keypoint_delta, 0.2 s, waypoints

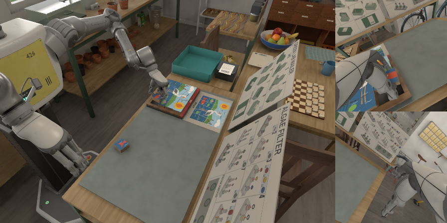R -271 492 322, 0 100 0, 89 0 -46, 104, tips 9 -10 133, 25 112 135, 7 113 135, -11 113 131. L -48 758 870, -13 96 -23, -87 0 50, 26, tips 15 -21 122, 17 -78 123, 7 -49 68, -11 -47 60. Base. Camera 835, 1 70 71, 100 -1 0

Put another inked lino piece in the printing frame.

R500500500 L500503541520500488497500510t501489498i502510497m500501501r500500500 B500500500
